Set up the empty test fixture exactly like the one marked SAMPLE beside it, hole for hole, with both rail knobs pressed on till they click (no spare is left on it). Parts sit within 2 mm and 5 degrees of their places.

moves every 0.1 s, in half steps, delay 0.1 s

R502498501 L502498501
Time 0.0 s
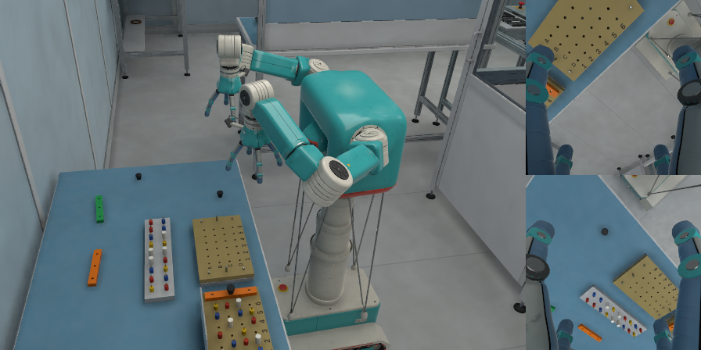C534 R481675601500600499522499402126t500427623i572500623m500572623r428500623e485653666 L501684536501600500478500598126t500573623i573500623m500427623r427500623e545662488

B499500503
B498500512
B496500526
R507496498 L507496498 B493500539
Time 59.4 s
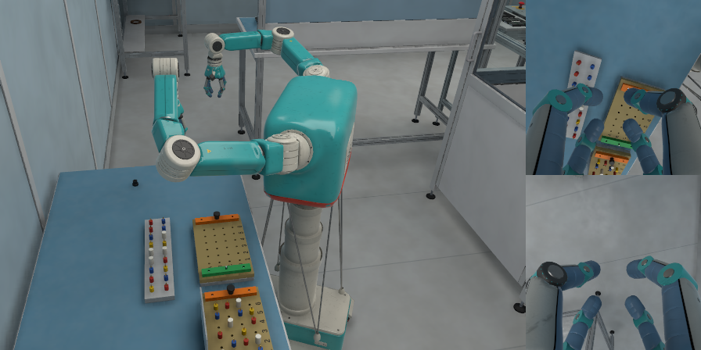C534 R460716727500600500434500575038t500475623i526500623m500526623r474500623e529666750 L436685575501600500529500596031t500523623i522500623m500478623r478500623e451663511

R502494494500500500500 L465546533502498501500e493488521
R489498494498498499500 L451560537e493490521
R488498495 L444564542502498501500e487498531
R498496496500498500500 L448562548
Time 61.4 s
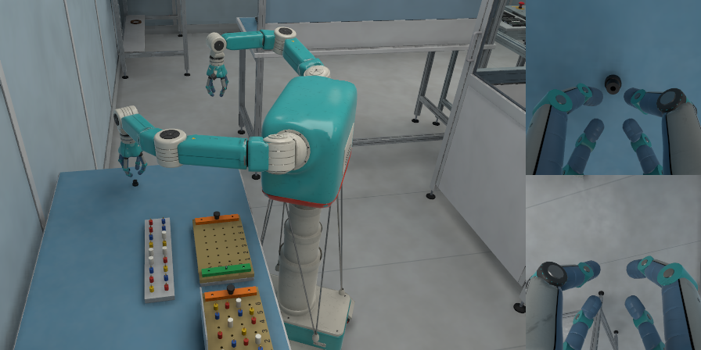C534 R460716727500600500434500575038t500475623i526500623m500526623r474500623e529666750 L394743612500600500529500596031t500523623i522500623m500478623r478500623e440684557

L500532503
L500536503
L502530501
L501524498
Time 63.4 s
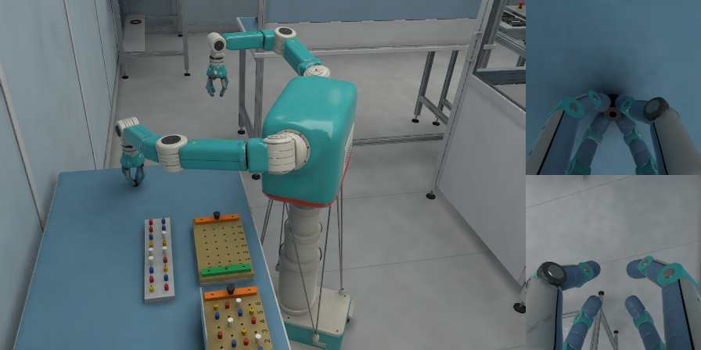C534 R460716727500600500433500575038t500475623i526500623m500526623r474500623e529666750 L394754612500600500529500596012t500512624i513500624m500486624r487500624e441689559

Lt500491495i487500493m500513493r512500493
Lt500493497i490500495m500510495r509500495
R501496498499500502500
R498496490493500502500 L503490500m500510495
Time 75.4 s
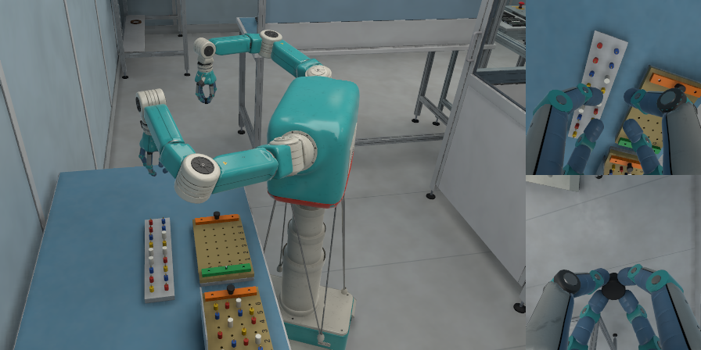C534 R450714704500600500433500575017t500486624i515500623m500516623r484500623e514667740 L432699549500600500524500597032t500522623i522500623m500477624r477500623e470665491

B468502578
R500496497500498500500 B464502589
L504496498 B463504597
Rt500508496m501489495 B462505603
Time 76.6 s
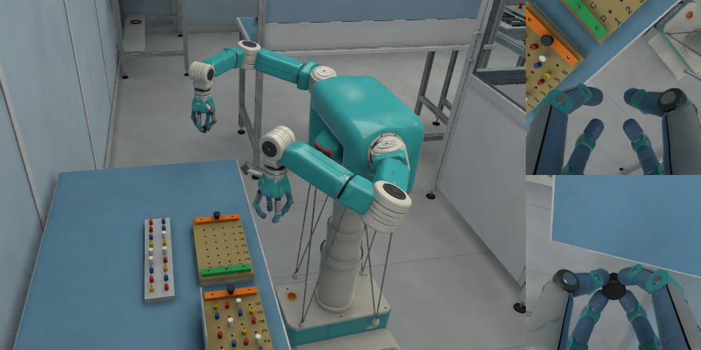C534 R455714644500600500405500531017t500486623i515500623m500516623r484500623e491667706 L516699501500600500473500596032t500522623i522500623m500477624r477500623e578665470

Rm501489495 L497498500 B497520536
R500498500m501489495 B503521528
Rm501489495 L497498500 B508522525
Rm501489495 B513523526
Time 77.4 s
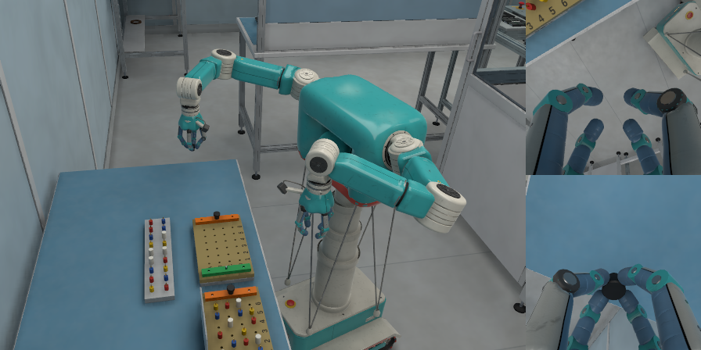C534 R448714613500600500400500509017t500486623i515500623m500516623r484500623e467667679 L539699487500600500452500588032t500522623i522500623m500477624r477500623e609666471

Rm502489495 B529530551
Rm502489495 B531532556
R501498498m502489495 L503496500 B531534556
Rm502489495 B531536555
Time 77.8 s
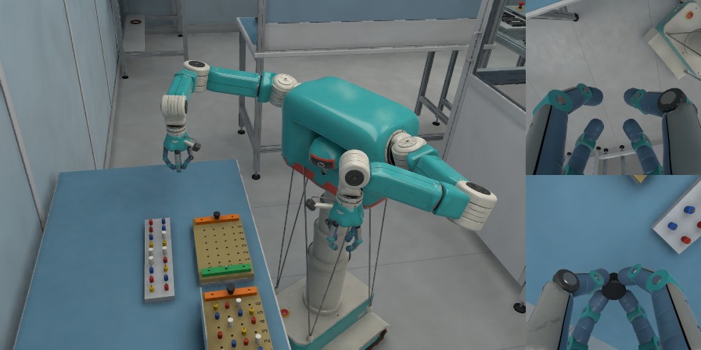C534 R440714575500600500401500485017t500486623i515500623m500516623r484500623e445667647 L559699473500600500433500574032t500522623i522500623m500477624r477500623e628666473

Rm502489495 B530538553
Rm502489495 B528540549
Rm502489495 L500498500 B526542542
Rm502489495 B523544534
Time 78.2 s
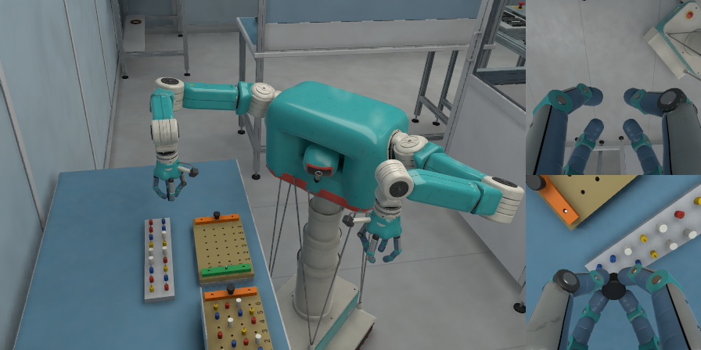C534 R440714541500600500406500466017t500486623i515500623m500516623r484500623e429667609 L576699465500600500420500559032t500522623i522500623m500477624r477500623e646665480

R500496503m502489495 B519545526
R500496503m502489495 B515547516
Rm502489495 L500496503 B512548505
Ri489501495m502489495 B508549494
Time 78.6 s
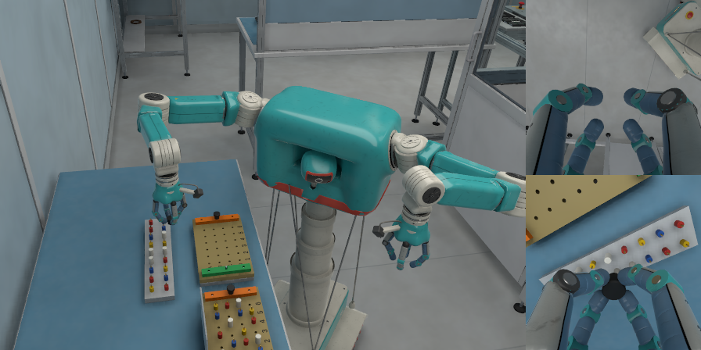C534 R445714512500600500413500450017t500486623i515500623m500516623r484500623e423667582 L592699461500600500411500545032t500522623i522500623m500477624r477500623e657665486

Rm502489495 L500496503
R501496506m502489495
Rm502489495e500490503
R502498501m502489495
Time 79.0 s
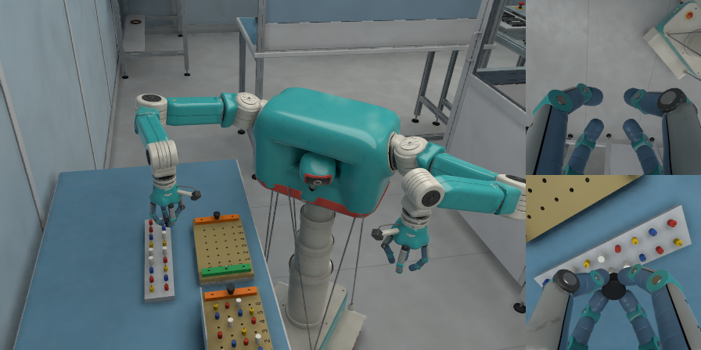C534 R442714513500600500412500452017t500486623i515500623m500516623r484500623e422667582 L588699458500600500412500547032t500522623i522500623m500477624r477500623e654666482

Rm502489495
Rm502489495
R500496503500502500500m502489495
R500496503m502489495
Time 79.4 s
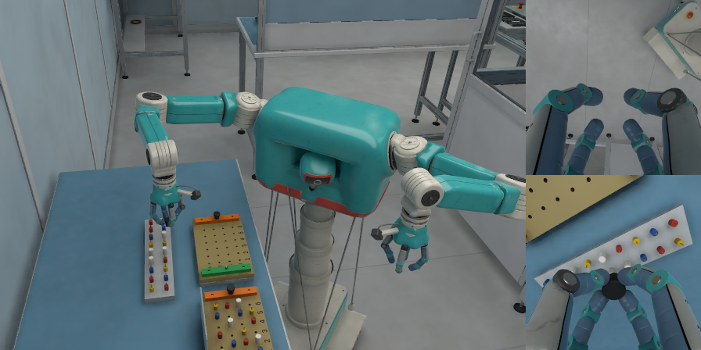C534 R443714512500600500413500451017t500486623i515500623m500516623r484500623e423666581 L590699458500600500411500545032t500522623i522500623m500477624r477500623e655665483

Rm502489495
Rm502489495
R506500499500498500500i489501495m502489495 B500500500
R521504497500492500500i489501495m502489495
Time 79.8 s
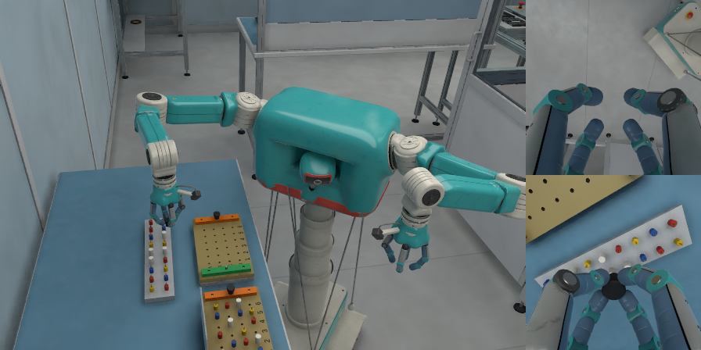C534 R443714512500600500412500452017t500486623i515500623m500516623r484500623e422666581 L590699459500600500411500545032t500522623i522500623m500477624r477500623e655665484

R542510490500484500500i489501495m502489495
R562520484500478500500i489501495m502489495 L503498503
R579526480500476500500i489501495m502489495
R590532476500474500500i489501495m502489495 L502498501
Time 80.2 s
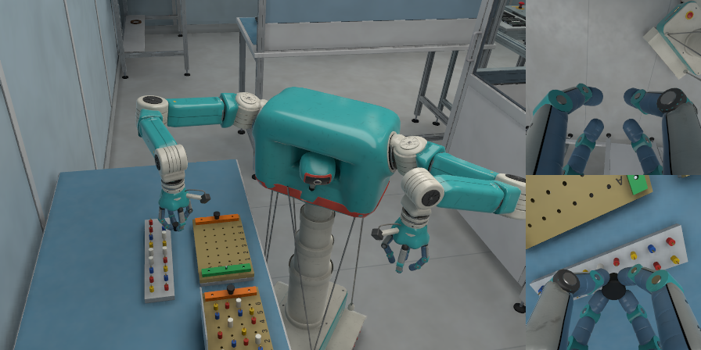C534 R451717509500600500418500443017t500486623i515500623m500516623r484500623e424667576 L590699458500600500411500545032t500522623i522500623m500477624r477500623e655665483

R593536475500474500500i489501495m502489495
R594536477498474499500i489501495m502489495e540518442
R589540477498476499500i489501495m502489495e542518446
R576546480498476499500i489501495m502489495r509501496
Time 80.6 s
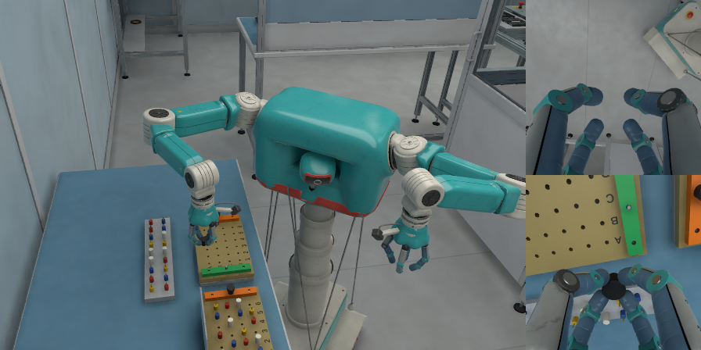C534 R471725504500600501431500428017t500486623i515500623m500516623r484500623e432672565 L590699458500600500411500545032t500522623i522500623m500477624r477500623e655665484

R558552486500478500500i489501495m502489495r509501496
R535544492500484500500i489501495m502489495r509501496
R516534500500490500500i489501495m502489495 L500494503
R503514503i489501495m502489495
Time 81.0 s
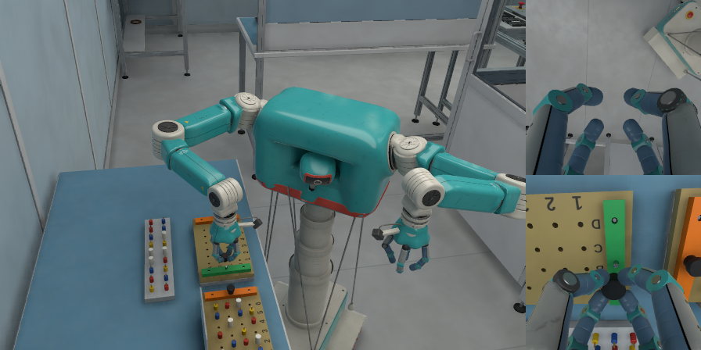C534 R484736500500600501443501418017t500486623i515500623m500516623r484500623e439677556 L590699459500600500411500545032t500522623i522500623m500477624r477500623e655665484

Ri489501495m502489495
Ri489501495m502489495r509501496
Ri489501495m502489495r509501496
Ri489501495m502489495r509501496
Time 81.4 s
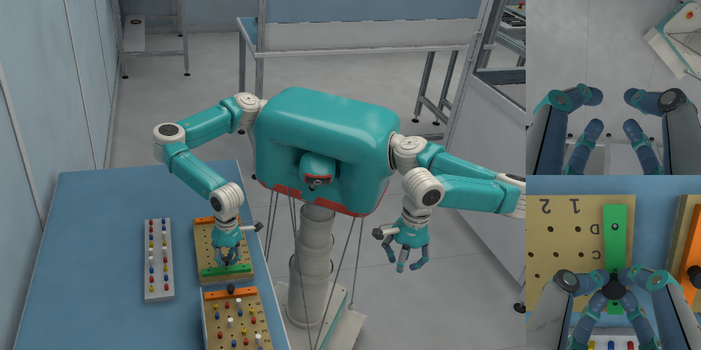C534 R484738500500600501444500417017t500486623i515500623m500516623r484500623e439679556 L590699459500600500411500545032t500522623i522500623m500477624r477500623e655665484

Ri489501495m502489495r509501496
R500496500i489501495m502489495r509501496
Ri489501495m502489495r509501496
Ri489501495m502489495r509501496
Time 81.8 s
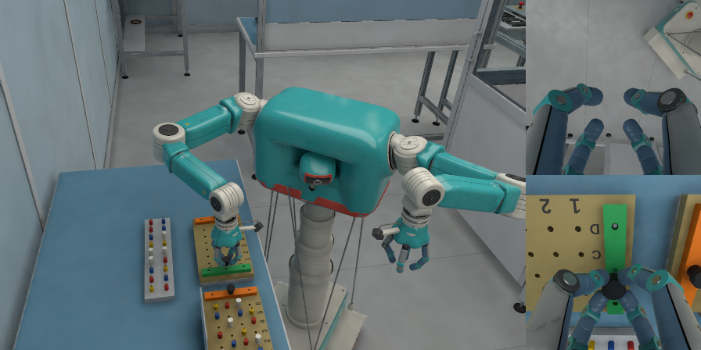C534 R484738500500600500444500417017t500486623i515500623m500516623r484500623e439679556 L590699459500600500411500545032t500522623i522500623m500477624r477500623e655665484

Ri489501495m502489495r509501496
Ri489501495m502489495r509501496
Ri489501495m502489495r509501496
R502498501i489501495m502489495r509501496
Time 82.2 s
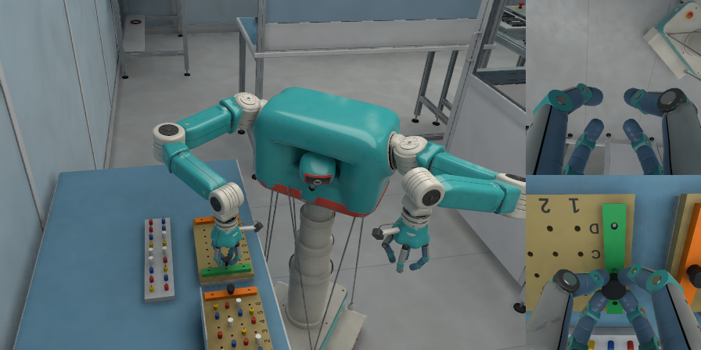C534 R484738500500600500444500417017t500486623i515500623m500516623r484500623e439679556 L590699459500600500411500545032t500522623i522500623m500477624r477500623e655665484

R502502501i489501495m502489495r509501496
R500506500i489501495m502489495r509501496
R499508502i489501495m502489495r509501496
R500508503i489501495m502489495r509501496
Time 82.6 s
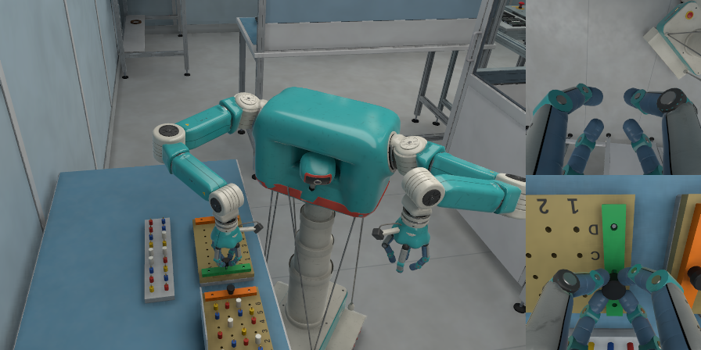C534 R484739500500600500444500417017t500486623i515500623m500516623r484500623e439679556 L590699459500600500411500545032t500522623i522500623m500477624r477500623e655665484

R502508501i489501495m502489495r509501496
R502506501i489501495m502489495r509501496
R502506501i489501495m502489495r509501496
Ri489501495m502489495r509501496
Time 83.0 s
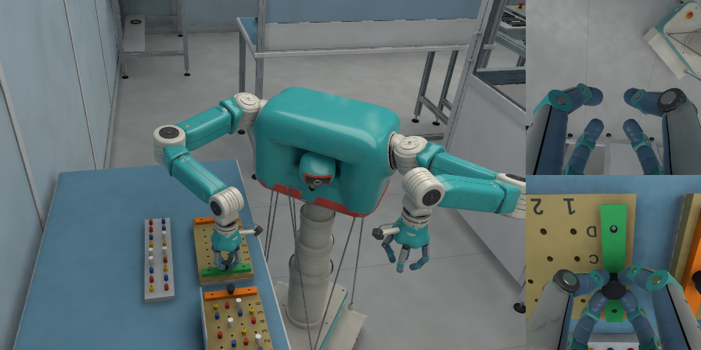C534 R484742500500600500444500417017t500486623i515500623m500516623r484500623e439681556 L590699459500600500411500545032t500522623i522500623m500477624r477500623e655665484

R500498503i489501495m502489495r509501496
Rt500508497i489501495m502489495r509501496
Ri489501495m502489495r509501496
Ri489501495m502489495r509501496
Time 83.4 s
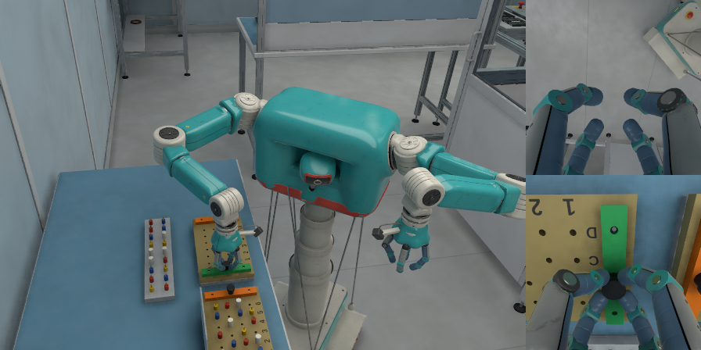C534 R484742500500600500444500417017t500486624i515500623m500516623r484500623e439681556 L590699459500600500411500545032t500522623i522500623m500477624r477500623e655665484

R500500500i489501495m502489495r509501495
R500504500i489501495m502489495r509501495
R502506501t500508496i488501495m502488495r510501495
R500508503t500509495i487501494m502487494r512501495
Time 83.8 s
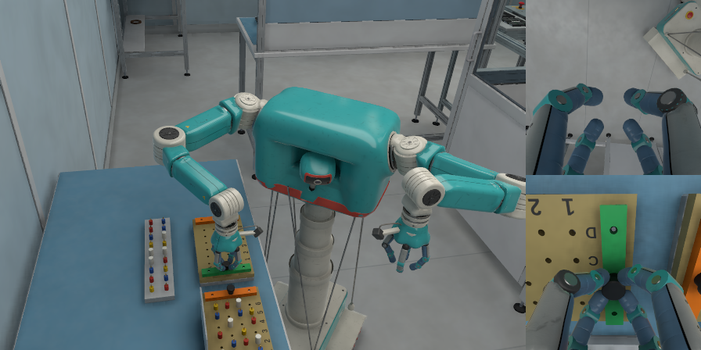C534 R484743500500600500444500417017t500486624i515500623m500516623r484500623e439681556 L590699459500600500411500545032t500522623i522500623m500477624r477500623e655665484

Rt501510495i486501493m502485493r513501494
R499506502500500500500i486501493m502485493r514501493
Ri486501493m502485493r514501493
Ri487501494m502485493r514501494
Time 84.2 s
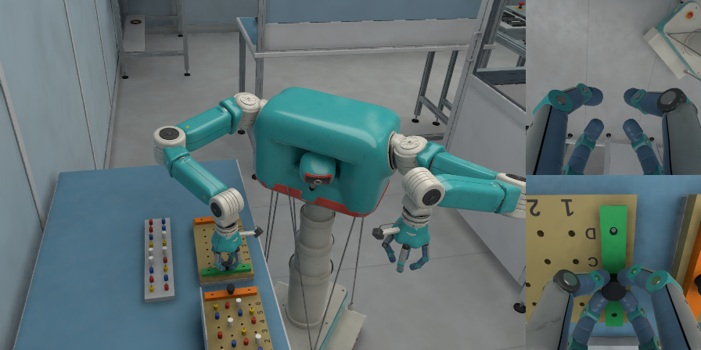C534 R484743500500600500444500417017t500486623i514500623m500516623r484500623e439682556 L590699459500600500411500545032t500522623i522500623m500477624r477500623e655665484

Ri487501494m502485493r513501494
R499502502i487501494m502485493r513501494
R499500502i487501494m502485493r514501493
R499496502i486501493m502485493r514501493
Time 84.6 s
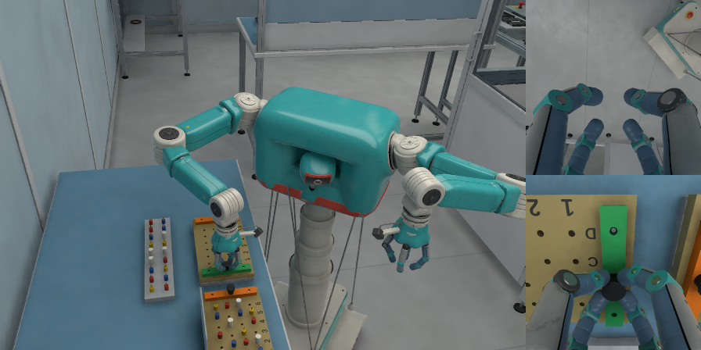C534 R484743500500600500444500417017t500486623i514500623m500516623r484500623e439682556 L590699459500600500411500545032t500522623i522500623m500477624r477500623e655665484

R500492503i486501493m502485493r513501493
Ri486501493m502485493r513501493 L499496502
Ri486501494m502485493r513501494
Ri486501494m502485493r513501494
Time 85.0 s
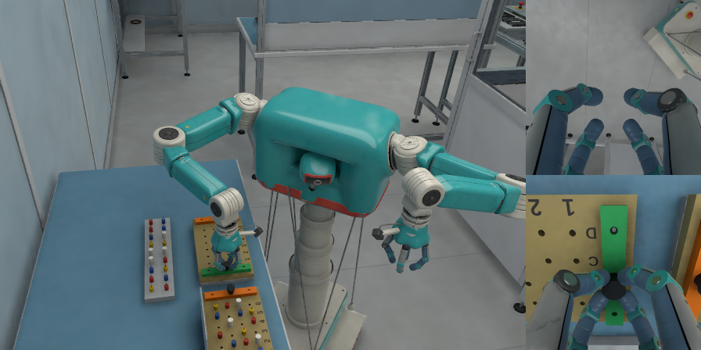C534 R484743500500600500444500417017t500486623i515500623m500516623r484500623e439681556 L590699459500600500411500545032t500522623i522500623m500477624r477500623e655666484

Ri486501493m502485493r513501494
Rt500509496i487501494m502487494r511501495
Rt500504499i495500498m501494498r505500498
Rt500499500i501500500m500501500r499500500
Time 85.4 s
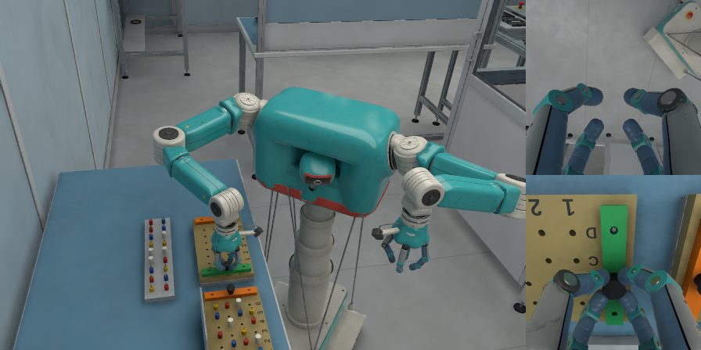C534 R484743500500600500444500417017t500486624i515500624m500516624r484500623e439681556 L590699459500600500411500545032t500522623i522500623m500477624r477500623e655665484

Rt500498500i502500500m500502500r498500500
R500494500t500501499i499500499m500499499r501500499
R500480500t500500499i500500499m500500499r500500499
R499464502t500498500i501500500m500502500r498500500
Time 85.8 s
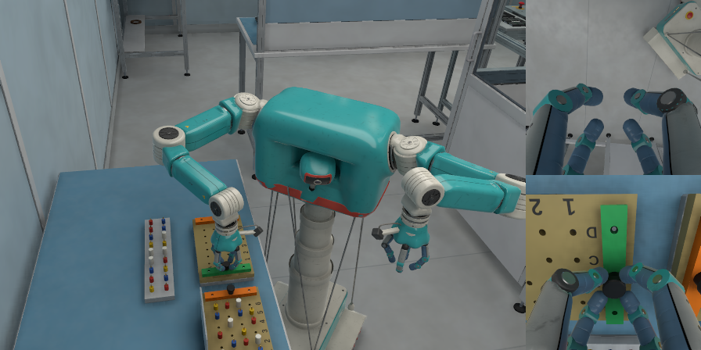C534 R484742500500600500444500417021t500484624i517500624m500518624r483500623e439681556 L590699459500600500411500545032t500522623i522500623m500477624r477500623e655665484

R476458498i502500500m500502500
R447462492t500498500i502500500m500501500r500500501
R418472487i501500499m500499499r501500500
R403486485r501500500
